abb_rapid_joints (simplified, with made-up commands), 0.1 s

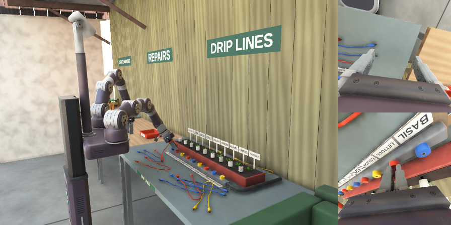R joints -42 76 3 56 -47 45 107, 561 102 63, 47 -29 -84, 52 85 0, 11. L joints 43 24 25 105 0 26 -43, 322 433 156, 0 0 -100, 0 100 0, 94. Torso joints 780. Base. Camera -275 -1466 636, 44 88 -17, 89 -46 -4
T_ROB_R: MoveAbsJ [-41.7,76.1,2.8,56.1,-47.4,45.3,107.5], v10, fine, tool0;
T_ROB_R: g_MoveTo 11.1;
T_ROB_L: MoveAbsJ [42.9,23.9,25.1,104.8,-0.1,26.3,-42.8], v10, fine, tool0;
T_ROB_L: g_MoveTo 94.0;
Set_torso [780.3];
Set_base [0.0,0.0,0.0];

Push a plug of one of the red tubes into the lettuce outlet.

T_ROB_R: MoveAbsJ [-40.9,78.3,2.8,54.8,-45.8,44.1,105.8], v150, fine, tool0;
T_ROB_R: g_MoveTo 0.5;
T_ROB_L: MoveAbsJ [42.7,24.0,24.9,104.5,-0.2,26.6,-42.6], v20, fine, tool0;
